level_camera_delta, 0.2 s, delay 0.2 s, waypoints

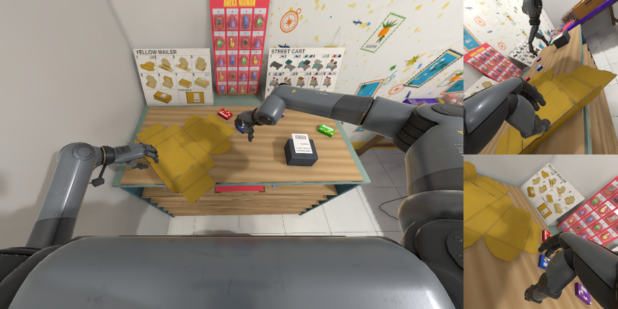R 57 538 458, 1 100 0, -50 0 87, 78, tips 17 -1 123, 28 94 125, 6 94 125, -17 95 121. L -336 556 306, 13 98 13, -78 19 -59, 28, tips 16 -25 123, 26 -70 125, 6 -69 125, -15 -70 121. Base. Head 0 58. Camera 676, 0 85 53, 100 0 0

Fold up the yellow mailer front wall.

R499501500500500500501t500500500i500500500m500501500r500500500 L497552502503501496493t501498500i500503499m500502499r500506500 B500500500 E501499
